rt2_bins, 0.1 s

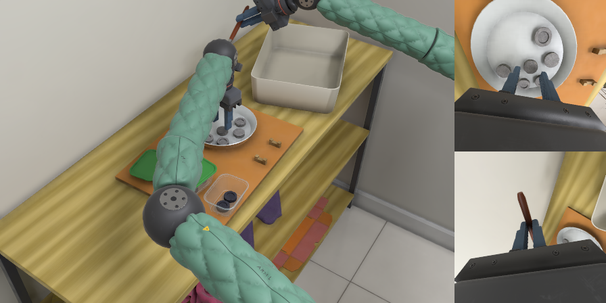R 1052 -261 260, 72 45 -52, -34 -43 -84, 11. L 938 -87 59, -1 0 -100, -100 -8 1, 41. Camera 73 632 972, 56 -48 -67, -65 -76 0

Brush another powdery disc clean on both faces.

0 128 128 128 128 128 128 254 128 128 128 128 128 128 161
